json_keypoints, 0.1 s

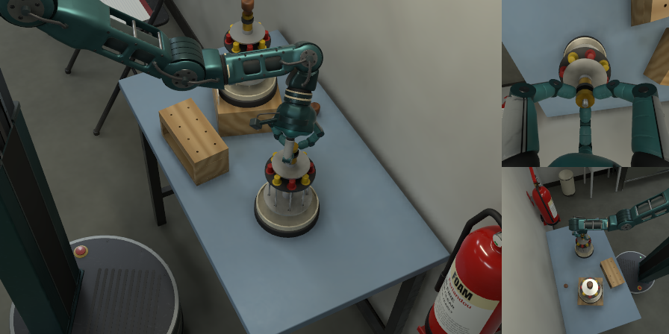R 577 44 247, 0 1 -100, 21 98 1, 28, tips 0 -24 135, 19 11 135, -19 11 135. Base. Camera 505 -996 1503, -1 62 -79, 100 4 1
{"arm": {"points": [577.6, 43.2, 366.6, 572.1, 20.3, 246.4, 582.4, 67.5, 246.7], "thumb": [0.0, -24.1, 134.7], "index": [18.7, 10.8, 135.0], "middle": [-18.8, 10.8, 135.1]}, "base": [0.0, 0.0, 0.000]}

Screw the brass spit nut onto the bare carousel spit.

{"arm": {"points": [577.8, 43.6, 366.7, 583.5, 19.8, 246.6, 570.8, 68.4, 246.9], "thumb": [0.0, -24.1, 135.7], "index": [20.7, 11.8, 136.1], "middle": [-20.8, 11.8, 136.1]}}
